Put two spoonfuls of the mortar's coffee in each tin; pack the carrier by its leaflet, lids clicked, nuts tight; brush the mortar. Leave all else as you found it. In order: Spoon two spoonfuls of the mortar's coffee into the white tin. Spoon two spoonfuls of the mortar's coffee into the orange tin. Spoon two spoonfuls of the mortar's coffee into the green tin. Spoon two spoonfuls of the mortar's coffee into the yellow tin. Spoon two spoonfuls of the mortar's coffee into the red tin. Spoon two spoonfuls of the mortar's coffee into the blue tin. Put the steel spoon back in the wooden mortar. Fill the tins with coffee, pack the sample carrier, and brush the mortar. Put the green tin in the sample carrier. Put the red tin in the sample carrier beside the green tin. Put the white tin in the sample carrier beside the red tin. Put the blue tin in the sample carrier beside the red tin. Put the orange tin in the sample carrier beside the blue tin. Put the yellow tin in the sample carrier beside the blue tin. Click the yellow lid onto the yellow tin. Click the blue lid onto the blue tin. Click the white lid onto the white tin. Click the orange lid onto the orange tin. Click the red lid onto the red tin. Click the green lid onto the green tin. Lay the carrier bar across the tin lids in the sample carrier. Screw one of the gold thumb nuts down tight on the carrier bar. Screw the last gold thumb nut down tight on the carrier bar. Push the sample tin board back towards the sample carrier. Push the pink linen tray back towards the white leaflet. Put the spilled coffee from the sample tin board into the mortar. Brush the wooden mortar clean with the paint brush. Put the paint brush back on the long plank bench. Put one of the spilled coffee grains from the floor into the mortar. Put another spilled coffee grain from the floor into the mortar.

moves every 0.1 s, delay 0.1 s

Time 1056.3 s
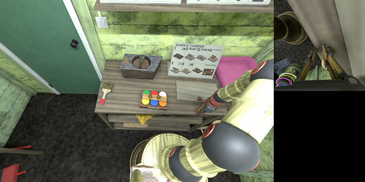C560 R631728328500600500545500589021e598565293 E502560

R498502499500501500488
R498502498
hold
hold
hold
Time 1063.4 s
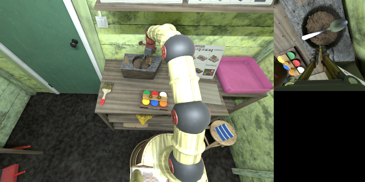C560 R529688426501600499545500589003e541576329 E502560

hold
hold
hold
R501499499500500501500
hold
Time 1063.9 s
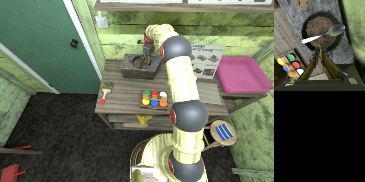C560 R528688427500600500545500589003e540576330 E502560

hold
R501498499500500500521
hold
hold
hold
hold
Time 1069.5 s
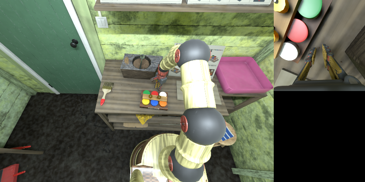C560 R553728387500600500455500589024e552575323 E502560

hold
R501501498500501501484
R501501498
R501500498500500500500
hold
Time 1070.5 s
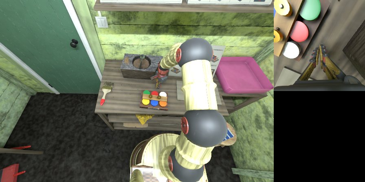C560 R551719388500600500455500589003e551570319 E502560

R479453516
R477451520
R476450521
R476453522
R478459525
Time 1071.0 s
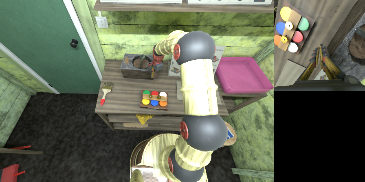C560 R539694399500600500455500589003e546561315 E502560

R480470531
R482482539
R485494544
R487502546
R491505538
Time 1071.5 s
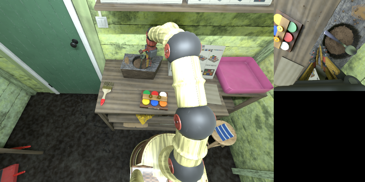C560 R530686421500600499455501589003e541572326 E502560

R495503525
R498500512
hold
hold
hold
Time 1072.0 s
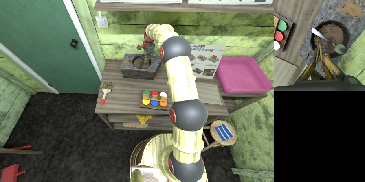C560 R528687428500600500455500590003e540577331 E502560

hold
R501499500
R501499500
hold
hold
hold
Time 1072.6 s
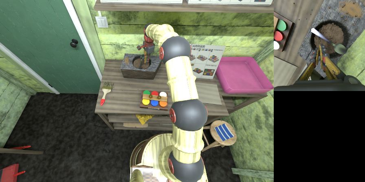C560 R528688429500600500455500590003e540578331 E502560

R501498499500500500521
hold
hold
hold
hold
hold
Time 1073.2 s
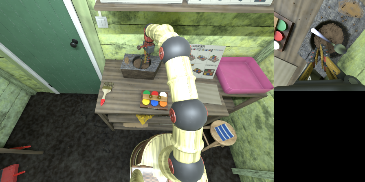C560 R528688429500600500455500590014e540578331 E502560

hold
hold
hold
hold
hold
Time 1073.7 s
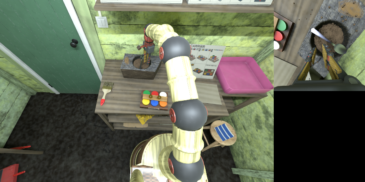C560 R528688429500600500455500590024e540578331 E502560

hold
R501497498
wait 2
R501498498
hold
R501497498501500500514
R504492497501499500500
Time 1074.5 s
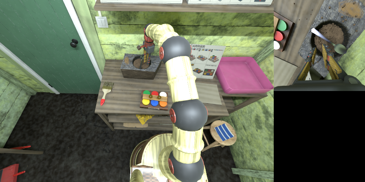C560 R528687428500600500455500590024e540577330 E502560

R509488493500496500500
R528493482500489501500
R546503470500483501500
R555508465500480500500
R555510467500479500500
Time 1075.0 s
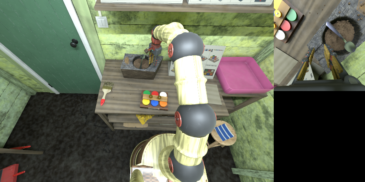C560 R545687417499600501436499577038e549568323 E502560

R553515473500479499500
R552520479500479499500
R551525487499479499500
R550530494500480499500
R550535501500481499500
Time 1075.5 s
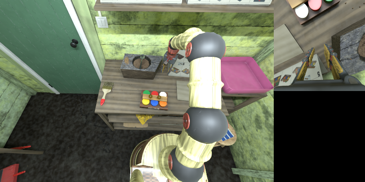C560 R570698408499600500413499549038e559567321 E502560

R549539505500481499500
R549540507500481500500
R546539508501482500500
R532533506501487499500
R517526502501493499500
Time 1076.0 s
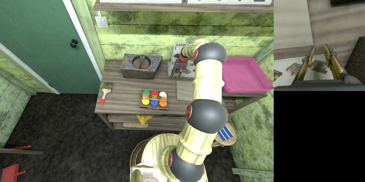C560 R595720411499600499401499517038e573583330 E502560

R505518500
R500513499
R499506500501500499500
R499501499
hold
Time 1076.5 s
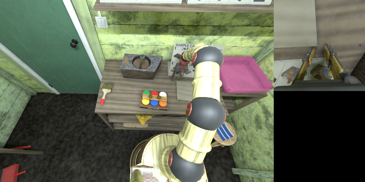C560 R598727412500600500401500513038e576590334 E502560

hold
hold
R499501499500500500468
hold
hold
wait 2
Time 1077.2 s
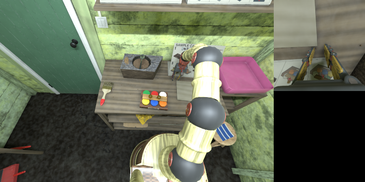C560 R598727412500600500401500513038e576591334 E502560

hold
hold
hold
hold
hold
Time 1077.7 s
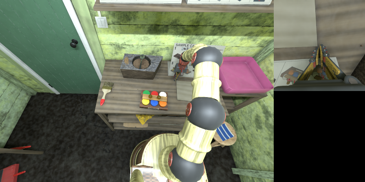C560 R598728412500600500401500513002e576591333 E502560

R499495499
R499488499
R496478500
R485467503
R473459505
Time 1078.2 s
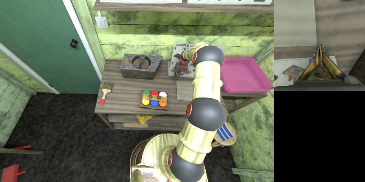C560 R596722412500600500401500513003e574585331 E502560

R465455507
R461454508
R459453508
R458455508
R458459509
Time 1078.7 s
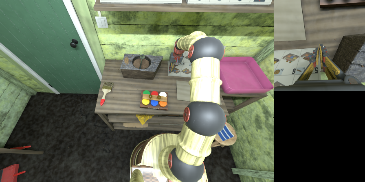C560 R579701416500600501401500513003e565575327 E502560

R456466509
R453475510
R449483511
R446493511
R446501511
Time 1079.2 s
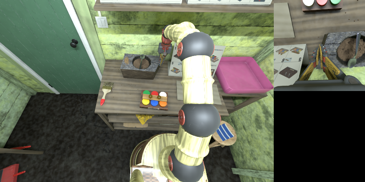C560 R551685423501600500401501513003e549571327 E502560

R448504511
R455505509
R469503505
R483500502
R495498500
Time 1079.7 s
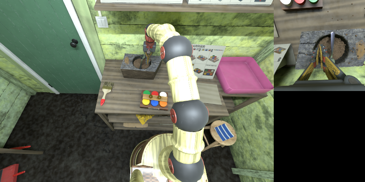C560 R528687428501600500401501513003e540577330 E502560

hold
hold
R501499499
hold
hold
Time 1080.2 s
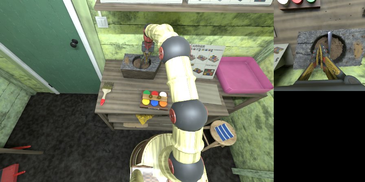C560 R527687428500600500401500513003e540577331 E502560

R501498499500500500521
hold
hold
hold
hold
hold
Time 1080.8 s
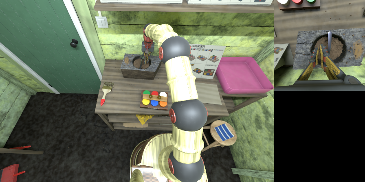C560 R527687429500600500401500513012e540578331 E502560

hold
hold
hold
hold
R503491498500502501500
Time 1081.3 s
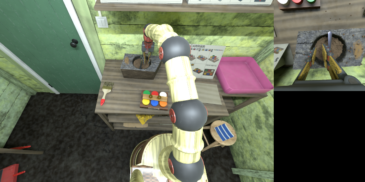C560 R527687429500600500401500513024e540578331 E502560

R506486496500507501500
R516488492500523500500
R526496486500538500500
R531499485500545500500
R532499485499547500500
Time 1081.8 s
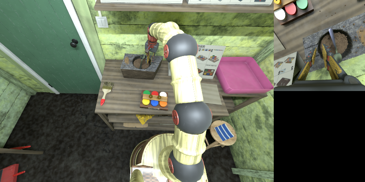C560 R535684425500600501415499552024e543573328 E502560

R532500485499547500500
R531500485500547500500
R529502486500545500500
R528506486499542500500
R524516488499536500500
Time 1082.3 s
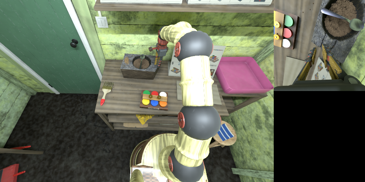C560 R551686417500600500485500599024e551568323 E502560

R519527491500529500500
R513540493500520500500
R509549495500513500500
R506556497500508500500
R504558497500505499500
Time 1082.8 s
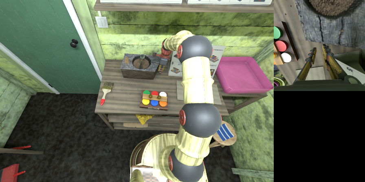C560 R558706414499600499528501596024e555574327 E502560

R502546498501503499500
R501532498
R500519498
R500513498
R500506499
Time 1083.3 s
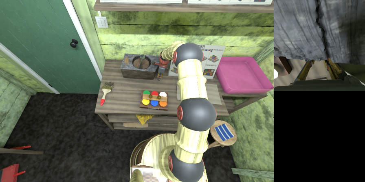C560 R559728413500600500531500595024e555588334 E502560

hold
R501502499
hold
R501502499500500501490
R501502499500500501490
R501502499500500500490
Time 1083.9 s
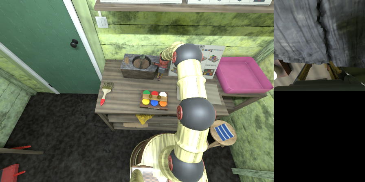C560 R559728414500600500531500595024e556588335 E502560

hold
hold
R501502499500500501490
R500501497500500501491
R500501497500500500493
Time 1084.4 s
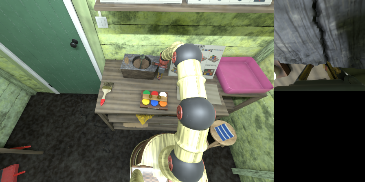C560 R559728414500600500532500595014e556588335 E502560

hold
hold
hold
hold
R500498498
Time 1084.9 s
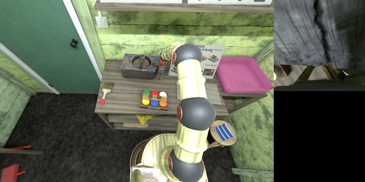C560 R559728414500600500532500595003e555588335 E502560

R500491498
R501481497
R500465492
R499452485
R499444480
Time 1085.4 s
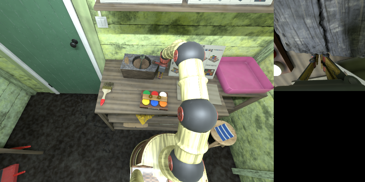C560 R559718411500600500532500595003e555578328 E502560

R498443479
R493448485
R487455493
R480466504
R473475515
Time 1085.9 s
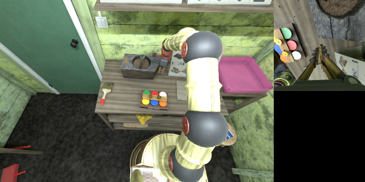C560 R554691405500600501532499595003e552562317 E502560

R465487526
R460495533
R459500536
R462500534
R472500525
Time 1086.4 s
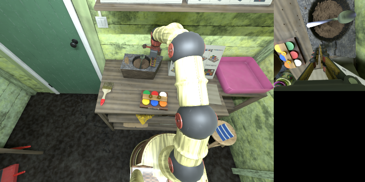C560 R536687419501600499532500595003e544570325 E502560

R484499515
R494498505
hold
R501498499
hold
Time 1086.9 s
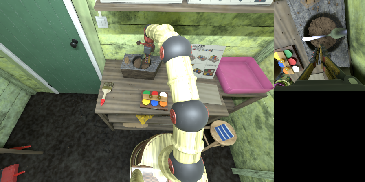C560 R528687427500600500532500595003e540576330 E502560

hold
hold
R501498498500500500521
hold
hold
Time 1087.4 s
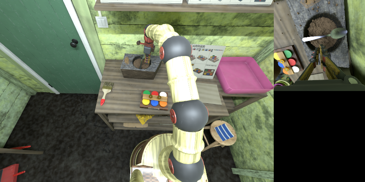C560 R528688427500600500532500595003e540577330 E502560

R501498499
hold
hold
hold
hold
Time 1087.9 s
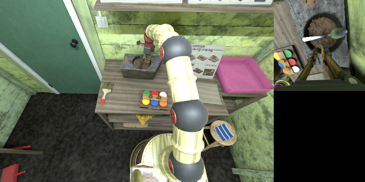C560 R528688427500600500532500595023e540577330 E502560

hold
hold
R501491497
R500485490
R496484469
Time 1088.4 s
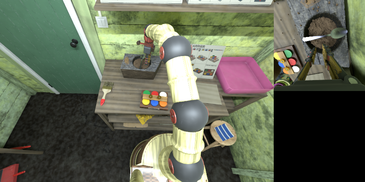C560 R528686426500600500532500595024e540574328 E502560

R492490448
R489498442
R488509448
R487527459
R485541468
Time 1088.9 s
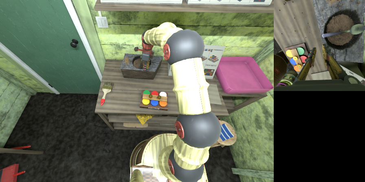C560 R522686403500600501532499595024e538561314 E502560

R484549473
R483551474
R483552473
R484550475
R490540483
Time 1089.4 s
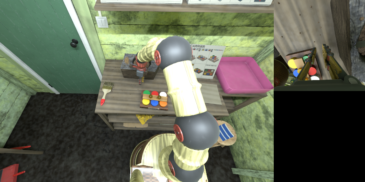C560 R512714387500600499531500595024e531570317 E502560

R495529491
R499518497501500501500
R501513498
R501506499
hold
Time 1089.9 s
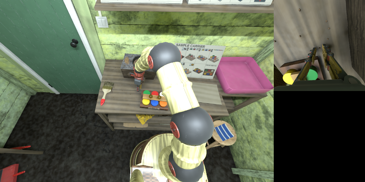C560 R510727384500600500531500595024e529576321 E502560

hold
R501501499500500500490
R501501499500500500490
R501501499500500501490
hold
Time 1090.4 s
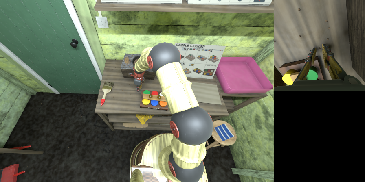C560 R510727385500600500531500595024e528576321 E502560

R501501498500500500490
R501501497500500500489
hold
hold
R501500497499500500500
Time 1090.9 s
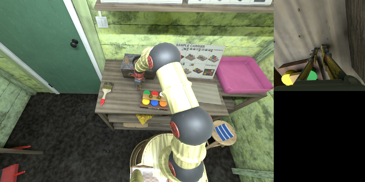C560 R510728385500600501531499595011e529576321 E502560

hold
R501499499
hold
R501494499
R501486499
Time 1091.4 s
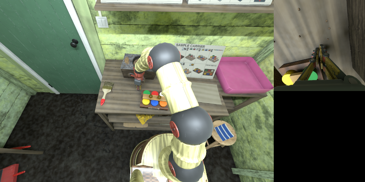C560 R510728384500600500531500595003e529576321 E502560

R504472504
R510458511
R516448519
R519443524
R520443526
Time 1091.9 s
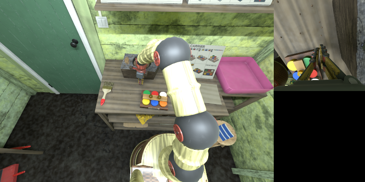C560 R515709390500600500531500595003e533568316 E502560

R520446528
R518455533
R516468541
R515484548
R513498553
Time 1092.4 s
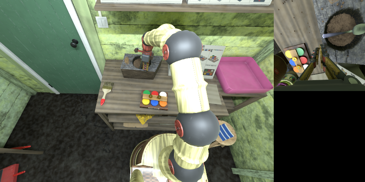C560 R525685413500600500532500595003e539566321 E502560

R510504547
R506504532
R504500516
R502498504
hold
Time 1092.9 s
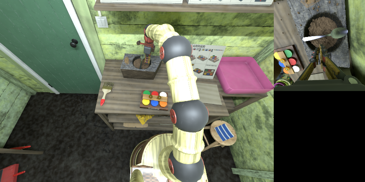C560 R528687427500600499532501595003e540576330 E502560

hold
R501500500
hold
hold
R501498499
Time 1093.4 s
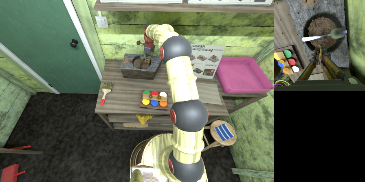C560 R528688427500600500532500595003e540577330 E502560

R501499499
hold
hold
R501498499
R501498499500500501521
hold
